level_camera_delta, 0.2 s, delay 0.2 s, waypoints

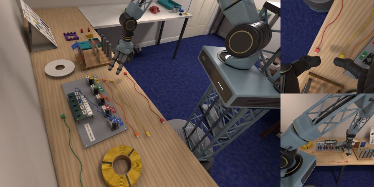R -24 621 866, 1 100 0, -54 0 -84, 31, tips 0 -28 158, 30 124 158, 0 26 160, -30 124 157. Base. Camera 762, 9 72 69, 99 -12 0

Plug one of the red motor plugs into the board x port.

R505567552501519500501t500500500i500500500m500501499r500499501 B500500500
